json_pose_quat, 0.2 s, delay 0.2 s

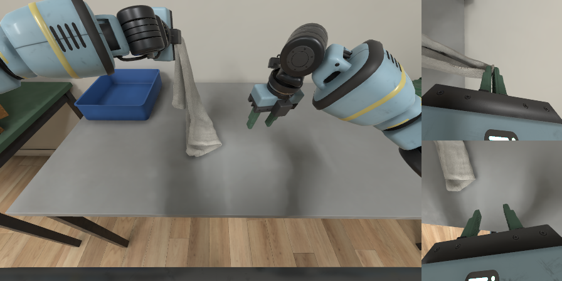R 537 -142 199, 15 13 -98, 25 -96 -9, 50. L 755 114 349, 94 -10 -33, 32 -3 95, 5. Base. Head 0 49. Camera 189 0 516, 66 0 -75, 0 -100 0
{"right": {"position": [0.537, -0.142, 0.199], "rotation": [0.055, -0.987, -0.124, -0.082], "gripper": 0.050}, "left": {"position": [0.755, 0.114, 0.349], "rotation": [0.433, 0.603, 0.547, 0.386], "gripper": 0.005}, "base": [0.000, 0.000, 0.000], "head": [-0.001, 0.848]}

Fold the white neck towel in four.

{"left": {"position": [0.766, 0.134, 0.335], "rotation": [0.463, 0.631, 0.503, 0.367], "gripper": 0.000}, "head": [-0.001, 0.845]}
